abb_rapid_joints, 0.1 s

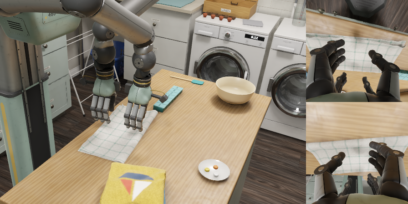R joints 103 8 -124 100 -57 9 -96, 466 -29 62, -4 -1 -100, 12 -99 0, 59, tips 0 -39 145, 23 37 147, 0 37 147, -23 37 147. L joints 96 -2 -114 114 -67 -6 121, 344 -44 60, 4 1 -100, -12 99 0, 58, tips 0 38 145, 23 -37 147, 0 -37 147, -23 -37 147. Torso joints 842. Base. Camera 915 -909 708, -36 79 -50, 89 44 6
T_ROB_R: MoveAbsJ [102.5,8.2,-124.1,100.3,-56.7,8.8,-96.5], vmax, fine, tool0;
T_ROB_R: g_MoveTo 58.5;
T_ROB_R: Set_thumb [0.0,-38.9,145.0];
T_ROB_R: Set_index [23.0,37.3,146.7];
T_ROB_R: Set_middle [0.0,37.3,146.5];
T_ROB_R: Set_ring [-23.0,37.1,146.8];
T_ROB_L: MoveAbsJ [96.0,-2.0,-113.8,113.7,-66.8,-5.7,120.8], vmax, fine, tool0;
T_ROB_L: g_MoveTo 58.0;
T_ROB_L: Set_thumb [0.0,38.4,144.9];
T_ROB_L: Set_index [23.0,-37.2,146.7];
T_ROB_L: Set_middle [0.0,-37.3,146.8];
T_ROB_L: Set_ring [-23.0,-37.4,146.7];
Set_torso [841.8];
Set_base [0.0,0.0,0.0];

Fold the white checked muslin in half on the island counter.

T_ROB_R: MoveAbsJ [101.0,7.6,-124.7,99.1,-56.1,7.9,-96.7], vmax, fine, tool0;
T_ROB_R: g_MoveTo 57.8;
T_ROB_R: Set_thumb [0.0,-38.5,144.9];
T_ROB_R: Set_index [23.0,37.2,146.8];
T_ROB_R: Set_middle [0.0,37.0,146.5];
T_ROB_R: Set_ring [-23.0,37.8,147.5];
T_ROB_L: MoveAbsJ [94.6,-1.8,-115.3,113.1,-65.8,-7.7,119.4], vmax, fine, tool0;
T_ROB_L: Set_thumb [0.0,38.8,144.9];
T_ROB_L: Set_index [23.0,-36.9,146.7];
T_ROB_L: Set_middle [0.0,-37.2,146.8];
T_ROB_L: Set_ring [-23.0,-36.8,146.7];
Set_base [0.0,-0.1,0.0];
